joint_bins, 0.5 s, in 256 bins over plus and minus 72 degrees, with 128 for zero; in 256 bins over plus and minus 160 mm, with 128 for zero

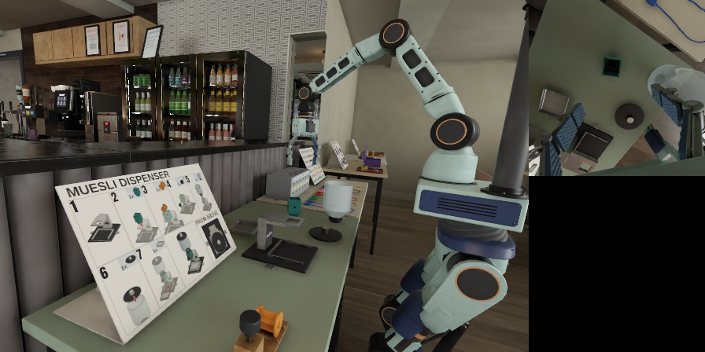R joints 13 29 9 96 -6 56 32, 535 -57 256, -1 0 -100, -56 -83 1, 113. Torso joints 392. Base. Camera 82 965 383, 52 -83 -17, -84 -54 5

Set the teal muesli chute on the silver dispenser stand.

122 150 118 120 132 115 156 156 128 128 128 128
